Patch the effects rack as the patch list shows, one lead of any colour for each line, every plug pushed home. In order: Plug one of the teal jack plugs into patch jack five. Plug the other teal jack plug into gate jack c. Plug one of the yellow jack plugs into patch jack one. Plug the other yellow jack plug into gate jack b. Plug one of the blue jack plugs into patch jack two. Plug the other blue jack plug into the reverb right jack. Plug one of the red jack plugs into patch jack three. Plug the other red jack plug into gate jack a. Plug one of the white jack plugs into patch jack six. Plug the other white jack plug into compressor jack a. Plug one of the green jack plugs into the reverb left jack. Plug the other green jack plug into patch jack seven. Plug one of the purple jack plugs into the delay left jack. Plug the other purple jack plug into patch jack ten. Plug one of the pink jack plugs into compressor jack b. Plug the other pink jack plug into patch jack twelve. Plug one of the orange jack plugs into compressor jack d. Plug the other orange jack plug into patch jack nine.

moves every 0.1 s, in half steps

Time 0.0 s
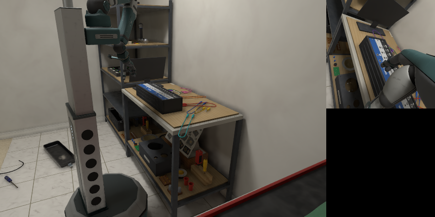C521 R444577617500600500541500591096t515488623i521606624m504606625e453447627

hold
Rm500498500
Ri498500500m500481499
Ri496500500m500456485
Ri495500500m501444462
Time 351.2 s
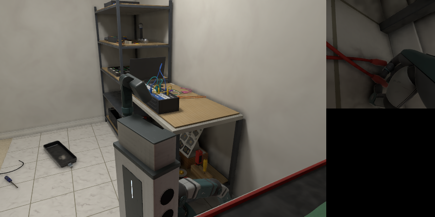C521 R639833549526595485544502590006t517532606i518562608m506543574e577711494

Rt500502500i500495501
Rt500499500i500499500
Rt500500499i500498499m500500499
Rt501502498i501497498m500500497
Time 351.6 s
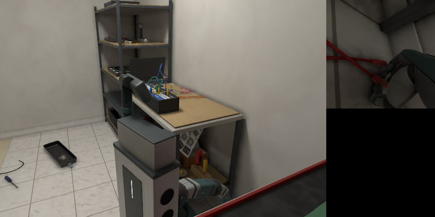C521 R639833549526595485544502590005t517532606i518561607m506543574e577711494

Rt501503498i501496498
Rt501504498i501495498m500500497
Rm500500497
Rm500500497
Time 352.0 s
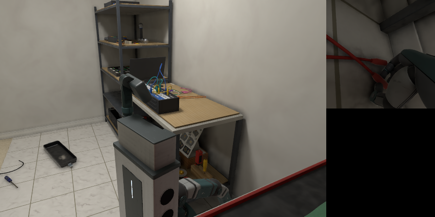C521 R639833549526595485544502590003t518534605i518559607m507544570e577711494

Rt500503500m500500497
Rm500500497
R499502497t500504499i501494498m500500497
R499496497t500505498m500500497
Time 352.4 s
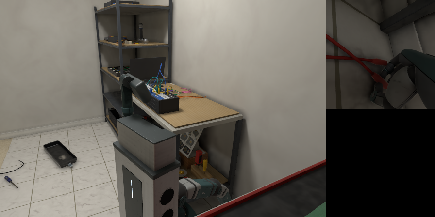C521 R639833548526595485544502590002t518534605i518559607m507544566e577711494

R499486497i501493498m500500497
R501478498
R500474500t500502500i501496499m500501498
R500470500i501497498m500501499
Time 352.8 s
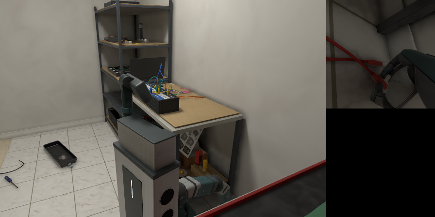C521 R639829548526595485544502590003t518534606i519558608m507544563e578705495

R500468500m500501500
R500478500i500497498m500500501
R500492500m500500502
hold
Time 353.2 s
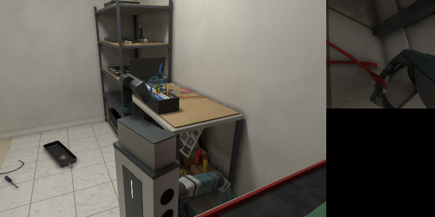C521 R639825548526595485544502590003t518534606i518559608m507544564e580700496

hold
R499478497
R498456490500502500500
R493444474503508504500i501496498
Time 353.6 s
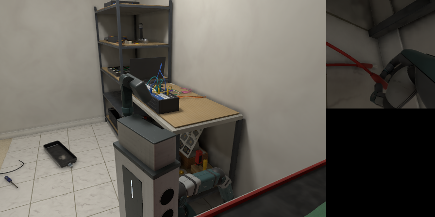C521 R638820547526595485545502589003t518534606i518559608m507544565e581694497

R486452457504514506500i501497498
R483452449505518507500i501496498
R485452445504518509500t500504499m500500499
R483450445504518509500t500504498i501495497
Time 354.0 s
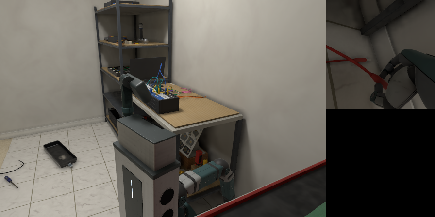C521 R635810537519597486555501584003t518534606i519559608m507545565e584679496

R482448442504520509500t500505498i501494497m500500498
R483448440507520508500t500506498
R484446438507522508500t500506497i501493496
R480446437507522508500
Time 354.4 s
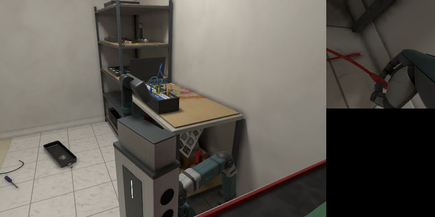C521 R631799525512599489567500574002t518534606i519558607m507544563e586664492

R481446439505522507500t500507497
R488466461504514506500
R497488483
Rt500505498i501494497
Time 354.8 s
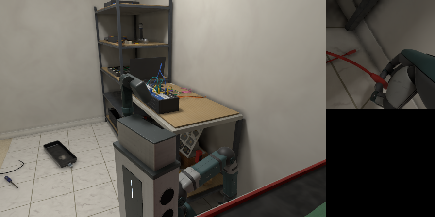C521 R628793518508599490573501569002t517534606i518558607m507544563e587655488

Rt500503499i501496498m500501499
Rt500502500m500500501
hold
Rt500503499i500496499
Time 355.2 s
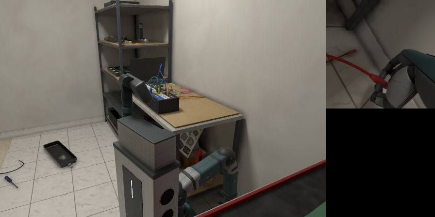C521 R628793518508599490573501569003t517533607i519558607m507545564e587655488

Rm500500501
R502500501
hold
hold
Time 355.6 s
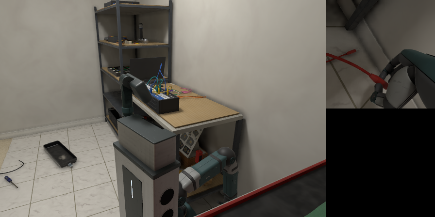C521 R629793518508599490573501569003t517533607i518558608m507545564e587655488

hold
R498498499
R498494499e500494500
R500488500e502488501
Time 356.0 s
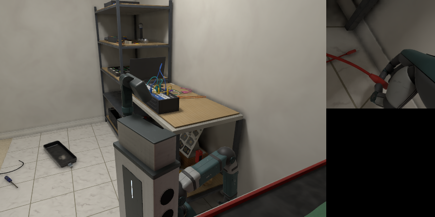C521 R628792518508599490573501569003t517533607i518558608m507545564e587655488

R502480501e502480501
R500474500e500474500
R500466500e500468500
R500460500e500460500
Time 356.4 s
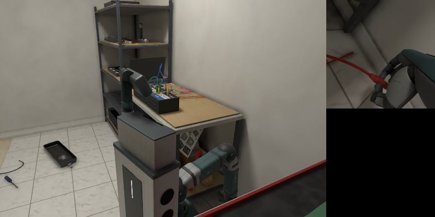C521 R628788518508599490573501569003t517533607i518558608m507545564e587649488

R500454500e500454500
R500450500e498450499
R500444500e496446498
R500454500e498454499
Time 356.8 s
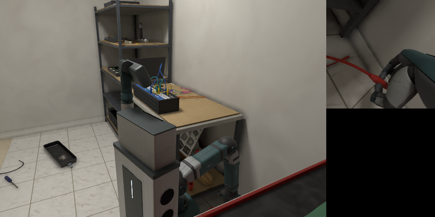C521 R629776518508599490573501569003t517533607i518558608m507545564e587639488

R500460500e500460500
R500462500e502462501
R500454500e500456500
R500458500e500458500
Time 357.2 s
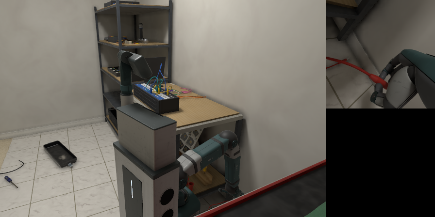C521 R629767518508599490573501569003t517533607i518558608m507545564e587631488

R500458500e500458500
R500456500e500456500
R500456500e500456500
R500458500e500458500
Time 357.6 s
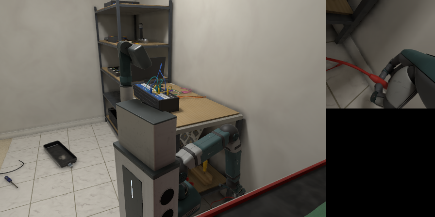C521 R629759518508599490573501569003t517533607i518558608m507545564e587622488

R500460500e500460500
R500458500e500460500
R500458500e500460500
R500458500e500458500
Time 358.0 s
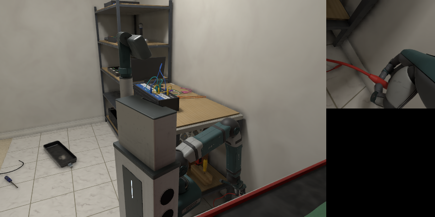C521 R629750518508599490573501569003t517533607i518558608m507545564e587613488

R500458500e500458500
R500458500e500460500
R499462502e500462500
R499462502e500462500
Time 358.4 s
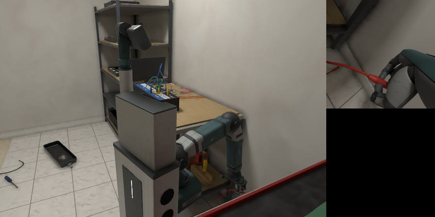C521 R628742518508599490573501569003t517533607i518558608m507545564e587605488

R500460500e500460500
R500458500e500458500
R500458500e500458500
R500458500e500458500
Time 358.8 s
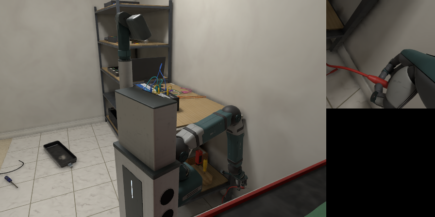C521 R629735518508599490573501569003t517533607i518558608m507545564e587597488

R500458500e500458500
R500460500e500460500
R500460500e500462500
R500460500e500460500
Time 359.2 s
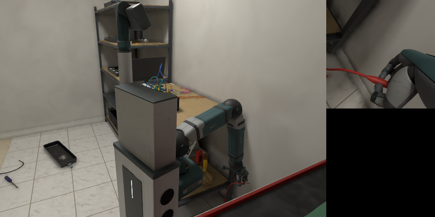C521 R629725518508599490573501569003t517533607i518558608m507545564e587588488

R500460500e500460500
R500462500e502462501
R500458500e500458500
R500458500e500458500
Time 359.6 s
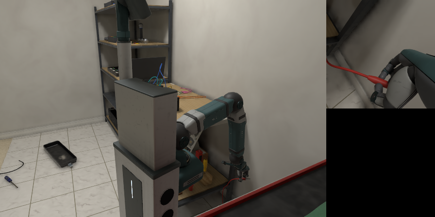C521 R629717518508599490573501569003t517533607i518558608m507545564e587580488

R500460500e500460500
R500458500e500458500
R500456500e500456500
R500456500e500456500
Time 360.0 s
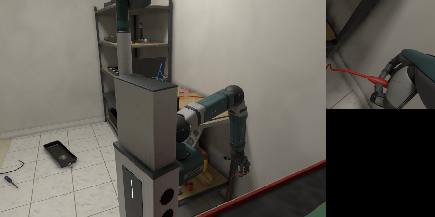C521 R629709518508599490573501569003t517533607i518558608m507545564e587571488

R500458500e500458500
R500458500e500458500
R499458502e500458500
R499458502e500458500
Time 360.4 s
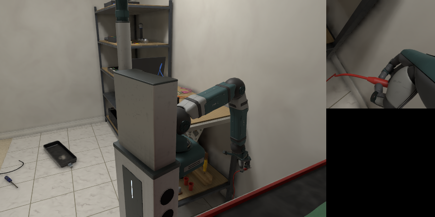C521 R629700518508599490573501569003t517533607i518558608m507545564e587563488

R500464500e502464501
R500470500e504470502
R500478500
R498484499e500484500
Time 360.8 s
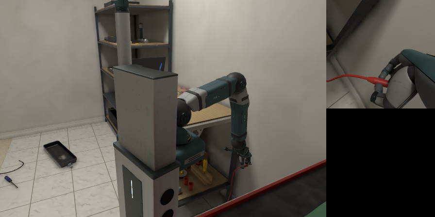C521 R629694518508599490573501569003t517533607i518558608m507545564e587556488

hold
hold
hold
hold
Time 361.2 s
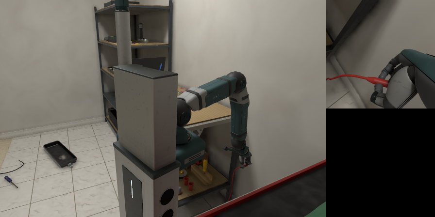C521 R628694518508599490573501569003t517533607i518558608m507545564e587555488

hold
R500496500
R500490500e500490500
R500478500e500480500
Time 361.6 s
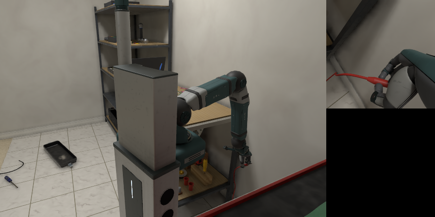C521 R628692518508599490573501569003t517533607i518558608m507545564e587555488

R500468500e500468500
R500458500e500458500
R499448502e498448499
R499446502e498448499
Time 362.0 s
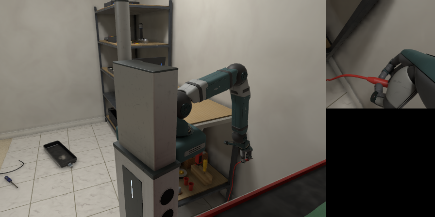C521 R628683518508599490573501569003t517533607i518558608m507545564e587546488

R500452500e500454500
R502454501e500454500
R500454500e500454500
R500452500e500454500
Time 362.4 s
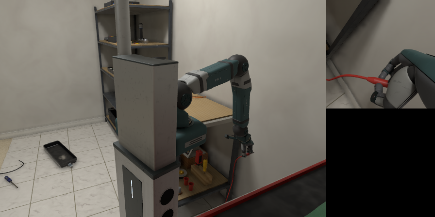C521 R628673518508599490573501569003t517533607i518558608m507545564e587536488

R500454500t502503499i501497498m500500501e500454500
R500454500e500454500
R500454500e500454500
R500454500e500454500
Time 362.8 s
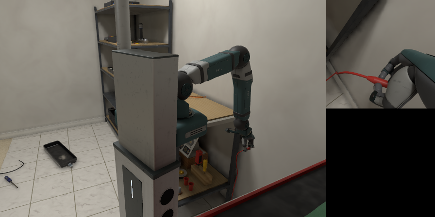C521 R629665518508599490573501569003t518533607i519558608m507545565e587527488

R500454500e500454500
R500452500e500454500
R500454500e500454500
R500454500e500456500
